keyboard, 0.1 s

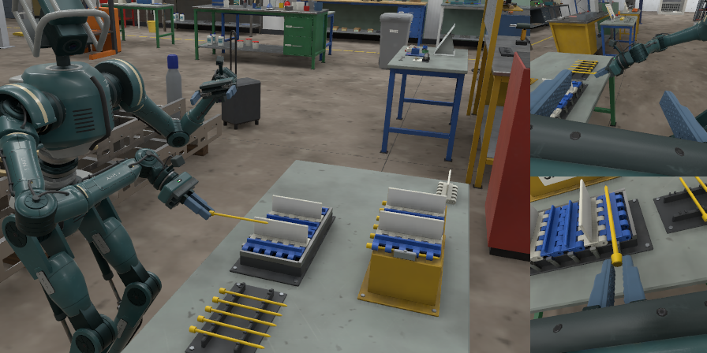R -138 592 1208, 79 53 -29, -34 0 -94, 11. L -164 390 1620, -16 11 -98, -96 22 19, 110. Base. Camera 709, 1 37 93, 100 -2 0

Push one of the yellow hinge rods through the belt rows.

R> d2 r1 w24 x11
